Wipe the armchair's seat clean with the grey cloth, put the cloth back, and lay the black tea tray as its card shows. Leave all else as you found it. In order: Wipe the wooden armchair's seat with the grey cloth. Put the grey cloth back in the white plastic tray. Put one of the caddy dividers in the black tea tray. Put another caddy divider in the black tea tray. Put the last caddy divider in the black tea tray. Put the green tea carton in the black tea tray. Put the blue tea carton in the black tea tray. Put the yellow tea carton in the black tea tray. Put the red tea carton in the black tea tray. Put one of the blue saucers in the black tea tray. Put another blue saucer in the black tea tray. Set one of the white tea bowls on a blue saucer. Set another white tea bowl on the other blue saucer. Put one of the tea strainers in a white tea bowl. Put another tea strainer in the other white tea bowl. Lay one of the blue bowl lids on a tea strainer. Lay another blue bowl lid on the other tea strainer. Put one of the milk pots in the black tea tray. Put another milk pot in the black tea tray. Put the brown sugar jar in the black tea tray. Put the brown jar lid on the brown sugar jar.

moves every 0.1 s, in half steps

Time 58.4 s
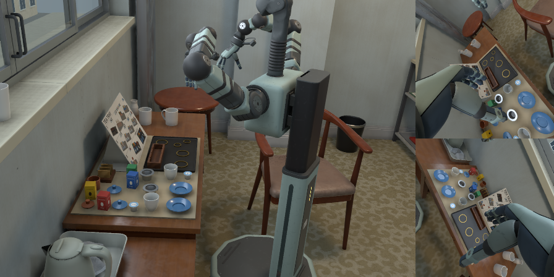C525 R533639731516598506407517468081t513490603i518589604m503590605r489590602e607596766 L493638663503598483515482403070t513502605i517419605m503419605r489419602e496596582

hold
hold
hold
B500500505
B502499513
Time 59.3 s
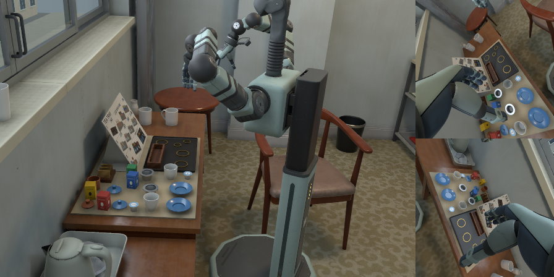C525 R525639727516599507410517460081t513490603i518589604m503590605r489590602e595596769 L491638656505598483524482405070t513502605i517419605m503419605r489419602e501596575

B508498558
B509498565
B511498572
B512498576
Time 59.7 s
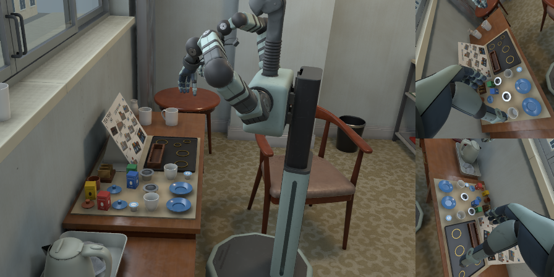C525 R510638718514599510419517444081t513490603i518589604m503590605r489590602e570596772 L490638642507598484541482411070t513502605i517419605m503419605r489419602e514596564

B512498579
B512498582
B512497585
B512497585
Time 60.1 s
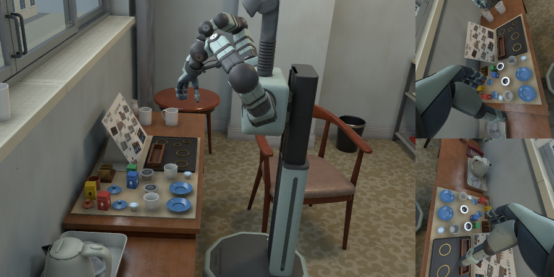C525 R492639701511598513435517426081t513490603i518589604m503590605r489590602e539596769 L491638623511598486561482423070t513502605i517419605m503419605r489419602e534596553

B512498583
B512498581
B511498578
B511498574
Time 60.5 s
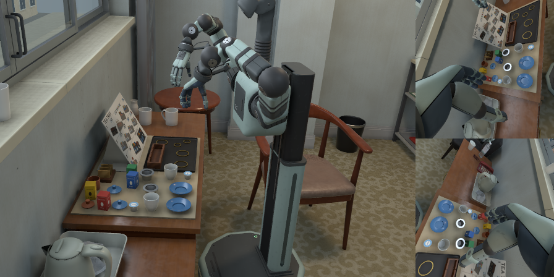C525 R480639681508598515454517413081t513490603i518589604m503590605r489590602e509596758 L498638605514598489578482440070t513502605i517419605m503419605r489419602e555596547

B510498568
B509498562
B507498555
B507498546
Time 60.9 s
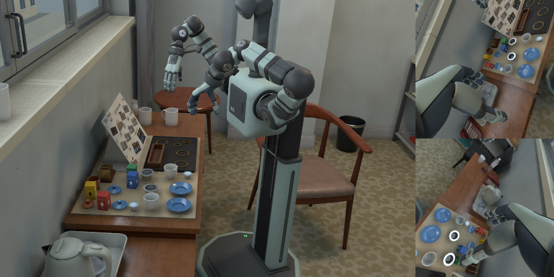C525 R474639666505598516469517406081t513490603i518589604m503590605r489590602e489596745 L504638594516598492587482453070t513502605i517419605m503419605r489419602e573596546

B505499538
B504499528
B503499519
hold
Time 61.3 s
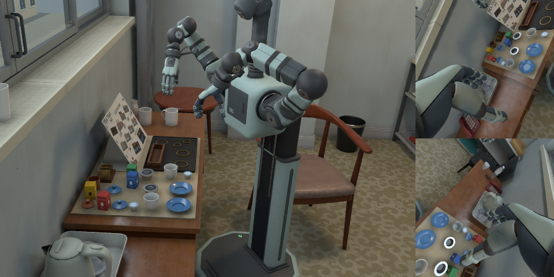C525 R472638656503598517479517404081t513490603i518589604m503590605r489590602e480596737 L510638587516598494591483463070t513502605i517419605m503419605r489419602e581596547

hold
hold
hold
hold
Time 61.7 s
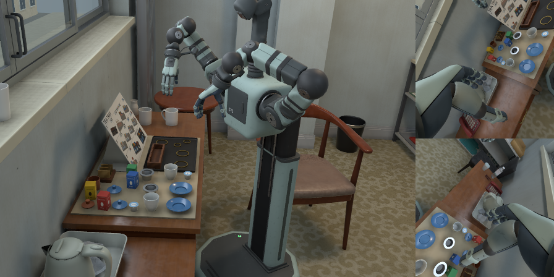C525 R472638656503599517479517404081t513490603i518589604m503590605r489590602e479596737 L510638587516598494591482463070t513502605i517419605m503419605r489419602e581596547

hold
hold
Rm500497500
Ri498500500m500480498r500487501
Ri496500500m501457483r500463494
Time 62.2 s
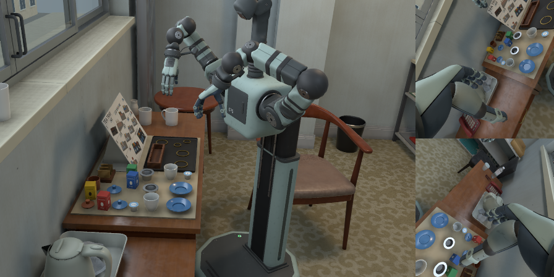C525 R472638656503599517479517404081t513490603i518589604m503588605r489590602e479596737 L510638587516598494591482463070t513502605i517419605m503419605r489419602e581596547

Ri495500500m502452463r502447471
Rm501468462r502457456
Rm501487475r502480462
Rr501495481
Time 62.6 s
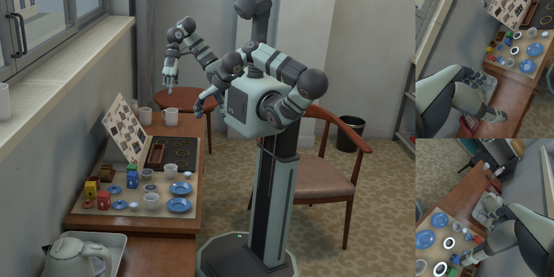C525 R472638656503599517479517404061t513490603i513587604m505538567r491534564e479596737 L510638587516598494591482463070t513502605i517419605m503419605r489419602e581596547

Rm500499495r500499494
R501500502t500501500i500499500r500500496
R490512504500504500500t500504501i500495501
R474530507498508501500t500507501i500495501
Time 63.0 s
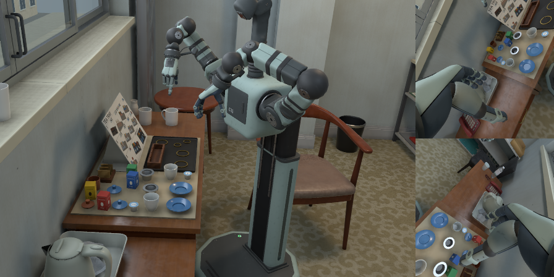C525 R471639656504599517479517404057t513491604i513584605m505537563r491534557e479596737 L510638587516598494591482463070t513502605i517419605m503419605r489419602e581596547

R454552513498514501500t500508501i500497500
R440570517498520501500t500507500i500500499
R435580520497526502500i500502499
R436582522497528502500i500503498
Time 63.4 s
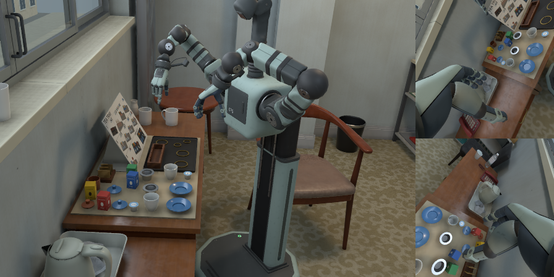C525 R461651658505599515468516407046t513499604i513577607m505537562r491534556e475604740 L510638587516598494591482463070t513502605i517419605m503419605r489419602e581596547

R437582523497530502500i500503498
R437584523497532502500i500505498
R437584523495534503500t500507501i500501500r500500499
R438584525496536505500t500500501i500508498
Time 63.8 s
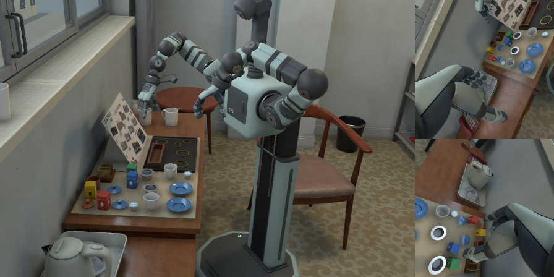C525 R447668662507599511448513416045t513500604i513578607m505537562r491534556e471613743 L510638587516598494591482463070t513502605i517419605m503419605r489419602e581596547

R439584527496536505500t500499500i500504498
R439586527498536504500i500502499e482542502
R441586526498538504500i500500499e481542500
R441584526496538505500i500501499
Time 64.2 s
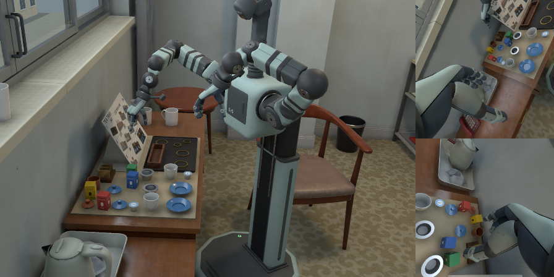C525 R432689668507600506425510435045t513500604i513578607m505537562r491534555e468621743 L510638587516598494591482463070t513502605i517419605m503419605r489419602e581596547

R441584526497538507500i500503498
R441584526497536507500
R441584526499536506500t500513501i500495501m500500499
R441584526499536506500t501527499i501480501m500500497r500500498
